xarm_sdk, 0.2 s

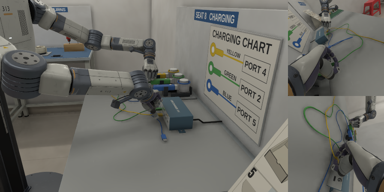R 670 -42 24, 48 15 -86, -25 97 3, 4, tips 17 33 106, 18 60 108, 6 45 62, -10 43 56, -22 42 51. L 587 297 38, -13 -17 -98, -26 96 -13, 0, tips 19 -37 107, 19 -51 108, 7 -45 63, -10 -43 56, -22 -42 51. Base. Camera 711 -848 435, -10 92 -38, 99 11 -1
right.set_servo_cartesian([669.8, -41.6, 24.4, 178.0, 30.4, -166.7])
right.set_gripper_position(39)
right.move_thumb(17.3, 33.0, 106.3)
right.move_index(18.1, 59.7, 107.8)
right.move_middle(6.4, 45.1, 62.2)
right.move_ring(-10.3, 43.1, 55.8)
right.move_little(-22.1, 41.9, 50.7)
left.set_servo_cartesian([587.3, 297.3, 37.7, -172.5, -9.5, -166.1])
left.set_gripper_position(0)
left.move_thumb(18.5, -37.4, 106.8)
left.move_index(19.5, -50.7, 108.5)
left.move_middle(6.7, -45.0, 63.0)
left.move_ring(-10.1, -43.3, 56.0)
left.move_little(-21.5, -42.0, 51.0)
base.move(0.0, 0.0, 0.0)

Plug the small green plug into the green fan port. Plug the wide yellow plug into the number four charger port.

right.set_servo_cartesian([673.1, -40.3, 20.9, 178.0, 30.2, -166.7])
right.set_gripper_position(0)
right.move_thumb(17.4, 38.0, 103.4)
right.move_index(19.1, 53.7, 104.6)
right.move_middle(6.5, 44.3, 62.8)
right.move_ring(-10.6, 42.5, 55.6)
right.move_little(-21.7, 41.9, 50.6)
left.set_servo_cartesian([595.9, 300.4, 38.5, -172.4, -9.4, -165.7])
left.move_thumb(19.9, -57.3, 93.5)
left.move_index(23.2, -32.7, 94.3)
left.move_ring(-10.3, -43.4, 55.7)
left.move_little(-21.0, -42.0, 51.1)
base.move(-0.2, 0.0, 0.0)
